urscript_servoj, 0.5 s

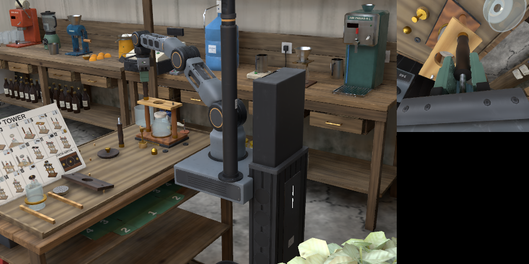R joints 15 48 40 0 92 118, 631 -156 304, 0 0 -100, 73 -69 0, 24. Torso joints 537. Base. Camera -904 1451 833, 57 -75 -34, -80 -60 -4
servoj([0.2676, 0.8323, 0.7063, 0.0044, 1.5991, 2.0613])
rq_move(190)
set_torso([0.537])
set_base([0.000, 0.000, 0.0000])

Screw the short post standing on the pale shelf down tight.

servoj([0.2667, 0.8273, 0.7165, 0.0022, 1.5929, 2.6814])
rq_move(254)
set_base([0.000, 0.000, -0.0005])
